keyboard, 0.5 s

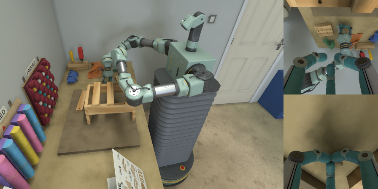R -249 886 1239, 0 100 0, 90 0 43, 4, tips 0 -8 131, 9 5 132, -9 5 132. L -131 595 1043, -11 72 69, -80 35 -50, 18, tips 0 17 146, 15 -8 146, -15 -8 146. Base. Camera 900, 4 63 78, 100 -6 0

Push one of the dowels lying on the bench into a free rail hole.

R> r9 s1 x4
